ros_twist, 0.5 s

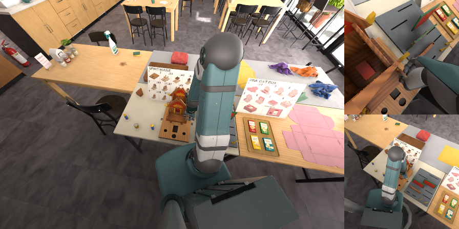R 400 -54 129, 26 55 -79, -23 -76 -61, 2, tips 19 60 114, 22 76 98, 5 78 105. Base. Head -17 58. Camera 6 153 864, 51 -15 -85, -29 -96 0

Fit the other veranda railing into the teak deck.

twist: {linear: {x: 0.008, y: -0.004, z: -0.006}, angular: {x: 0.04, y: 0.18, z: 0.01}}
gripper: {position: 0.000}
thumb: {thumb_x: 0.000, thumb_y: 0.000, thumb_z: 0.000}
index: {index_x: 0.000, index_y: 0.000, index_z: 0.000}
middle: {middle_x: 0.000, middle_y: 0.000, middle_z: 0.000}
cmd_vel: {linear: {x: 0.000, y: 0.000}, angular: {z: 0.000}}
head: {pan: 0.00, tilt: 0.00}
